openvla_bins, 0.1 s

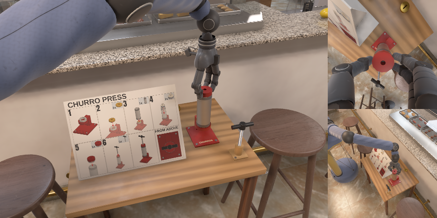R 157 -74 989, 4 82 57, 60 -48 64, 47, tips 0 -34 177, 15 35 178, -15 36 178. Base. Camera 758, -5 -82 -57

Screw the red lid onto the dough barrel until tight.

128 128 128 129 136 134 53 128 128 128 128 128 128 128 128 128 128 128 128
